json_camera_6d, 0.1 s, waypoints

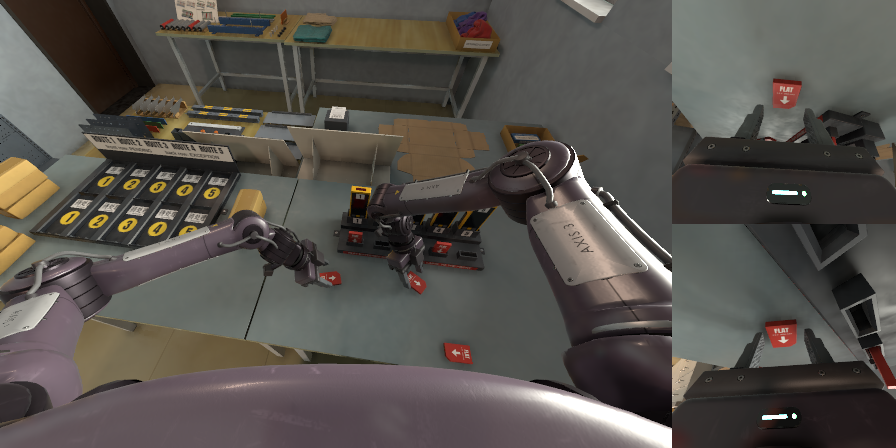R 232 158 723, 37 79 50, 69 -59 42, 58. L -30 143 697, 50 45 74, -14 -80 58, 58. Base. Head 0 54. Camera 1551, 0 -58 -81
{"right": {"position": [0.232, 0.158, 0.723], "rotation": [-0.625, -0.189, 0.758, 0.690, -0.588, 0.422], "gripper": 0.058}, "left": {"position": [-0.030, 0.143, 0.697], "rotation": [-0.856, 0.390, 0.338, -0.138, -0.804, 0.578], "gripper": 0.058}, "base": [0.000, 0.000, 0.000], "head": [0.000, 0.943]}

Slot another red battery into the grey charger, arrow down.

{"right": {"position": [0.232, 0.161, 0.727], "rotation": [-0.631, -0.195, 0.751, 0.688, -0.587, 0.426], "gripper": 0.018}, "left": {"position": [-0.029, 0.143, 0.697], "rotation": [-0.858, 0.382, 0.343, -0.126, -0.804, 0.580], "gripper": 0.058}, "base": [0.000, 0.000, 0.000], "head": [-0.012, 0.945]}
